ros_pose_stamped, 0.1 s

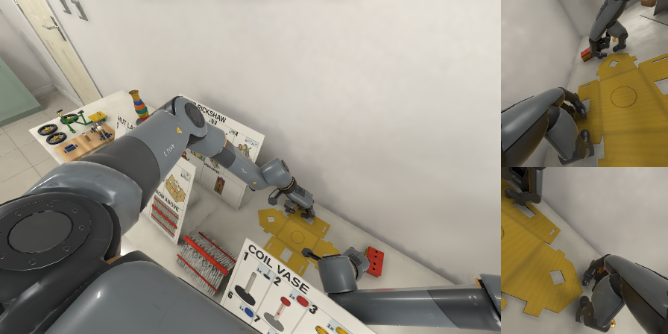R 430 -132 0, -3 -21 -98, 92 -38 6, 8, tips 17 29 107, 25 64 108, 6 44 75, -13 40 67. L 545 70 0, -4 0 -100, -29 96 1, 9, tips 17 -28 107, 25 -63 108, 6 -44 75, -13 -40 67. Base. Head 29 49. Camera 117 37 708, 58 32 -75, 48 -88 0
right_pose: {position: {x: 0.4304, y: -0.1318, z: 0.0002}, orientation: {x: 0.828, y: 0.550, z: -0.070, w: 0.080}}
right_gripper: {position: 0.0079}
right_thumb: {thumb_x: 0.0169, thumb_y: 0.0293, thumb_z: 0.1069}
right_index: {index_x: 0.0255, index_y: 0.0636, index_z: 0.1083}
right_middle: {middle_x: 0.0056, middle_y: 0.0439, middle_z: 0.0749}
right_ring: {ring_x: -0.0131, ring_y: 0.0402, ring_z: 0.0668}
left_pose: {position: {x: 0.5454, y: 0.0703, z: 0.0001}, orientation: {x: 0.148, y: -0.989, z: -0.005, w: 0.018}}
left_gripper: {position: 0.0090}
left_thumb: {thumb_x: 0.0174, thumb_y: -0.0281, thumb_z: 0.1071}
left_index: {index_x: 0.0255, index_y: -0.0634, index_z: 0.1082}
left_middle: {middle_x: 0.0056, middle_y: -0.0438, middle_z: 0.0749}
left_ring: {ring_x: -0.0131, ring_y: -0.0403, ring_z: 0.0667}
base: {forward: 0.0000, left: 0.0000, turn_left: 0.000}
head: {pan: 0.499, tilt: 0.850}

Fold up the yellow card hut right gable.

right_pose: {position: {x: 0.4308, y: -0.1326, z: -0.0029}, orientation: {x: 0.828, y: 0.550, z: -0.071, w: 0.079}}
right_gripper: {position: 0.0084}
right_thumb: {thumb_x: 0.0171, thumb_y: 0.0289, thumb_z: 0.1075}
right_index: {index_x: 0.0255, index_y: 0.0646, index_z: 0.1090}
right_middle: {middle_x: 0.0056, middle_y: 0.0439, middle_z: 0.0744}
right_ring: {ring_x: -0.0131, ring_y: 0.0402, ring_z: 0.0667}
left_pose: {position: {x: 0.5445, y: 0.0710, z: -0.0048}, orientation: {x: 0.148, y: -0.989, z: -0.006, w: 0.018}}
left_gripper: {position: 0.0093}
left_thumb: {thumb_x: 0.0174, thumb_y: -0.0275, thumb_z: 0.1072}
left_index: {index_x: 0.0253, index_y: -0.0645, index_z: 0.1092}
left_ring: {ring_x: -0.0131, ring_y: -0.0403, ring_z: 0.0666}
head: {pan: 0.497, tilt: 0.850}
